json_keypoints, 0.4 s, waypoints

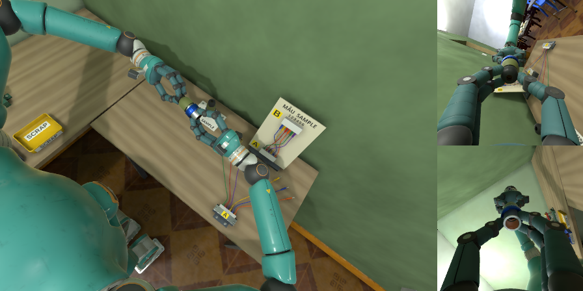R 497 -27 244, 5 99 10, -43 11 -90, 19, tips 0 -17 145, 12 20 147, -12 19 146. L 503 65 249, -7 -99 -9, -33 11 -94, 19, tips 0 19 145, 12 -18 147, -12 -16 146. Camera 235 -237 794, 38 18 -91, 65 -75 12
{"right": {"points": [490.5, -146.2, 232.3, 505.3, -29.2, 261.8, 488.5, -24.8, 226.6], "thumb": [0.0, -16.9, 145.0], "index": [11.5, 20.1, 146.5], "middle": [-11.5, 18.8, 146.2]}, "left": {"points": [512.0, 184.2, 259.3, 496.8, 67.0, 230.8, 509.8, 62.9, 267.2], "thumb": [0.0, 19.0, 144.9], "index": [11.5, -17.9, 147.0], "middle": [-11.5, -16.0, 146.2]}}

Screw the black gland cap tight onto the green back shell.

{"right": {"points": [490.0, -146.3, 230.9, 508.5, -28.0, 246.0, 485.3, -26.0, 238.4], "thumb": [0.0, 11.5, 129.9], "index": [11.5, -3.7, 136.8], "middle": [-11.5, -3.7, 136.6]}, "left": {"points": [509.6, 184.3, 262.4, 509.3, 65.7, 240.7, 497.3, 64.3, 261.3], "thumb": [0.0, -8.7, 131.1], "index": [11.5, 8.1, 135.0], "middle": [-11.5, 4.8, 137.3]}}
